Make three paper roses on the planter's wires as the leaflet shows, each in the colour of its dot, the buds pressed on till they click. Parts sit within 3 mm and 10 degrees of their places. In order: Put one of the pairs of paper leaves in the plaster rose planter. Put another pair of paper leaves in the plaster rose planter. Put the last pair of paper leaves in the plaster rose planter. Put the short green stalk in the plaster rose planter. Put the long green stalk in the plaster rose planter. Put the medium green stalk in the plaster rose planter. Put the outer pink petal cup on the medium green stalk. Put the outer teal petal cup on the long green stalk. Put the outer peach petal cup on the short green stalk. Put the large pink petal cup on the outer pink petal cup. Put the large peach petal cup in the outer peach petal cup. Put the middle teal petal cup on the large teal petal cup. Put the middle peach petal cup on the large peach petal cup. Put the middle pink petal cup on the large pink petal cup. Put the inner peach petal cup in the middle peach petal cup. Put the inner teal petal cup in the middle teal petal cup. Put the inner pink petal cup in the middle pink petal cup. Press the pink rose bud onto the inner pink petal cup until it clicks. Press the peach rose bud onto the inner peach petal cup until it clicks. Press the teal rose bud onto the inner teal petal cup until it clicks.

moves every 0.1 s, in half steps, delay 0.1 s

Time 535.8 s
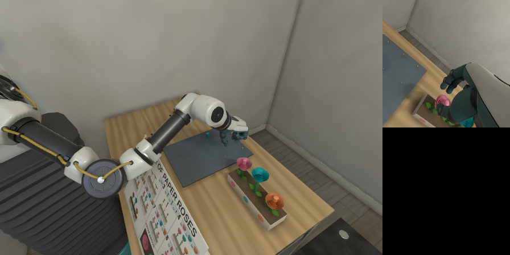C539 R530619367506600503583494555027t515526624i524568625m506567625r490540566l478539560e440597317

R504476507504496507500
R511458514507494512500
R516450525508492516500
R517460546505492516500
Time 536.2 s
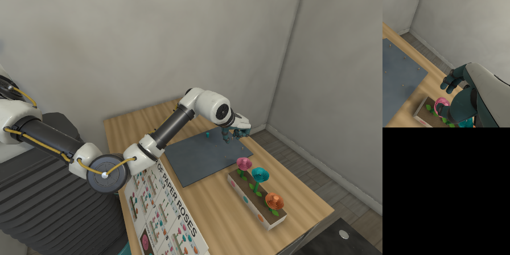C539 R531615369501600506582496557027t515526624i524568625m506567625r490540566l478539560e443595322

R516482570502494515500
R509508589498498511500
R501524599491502508500
R492536600489504505500
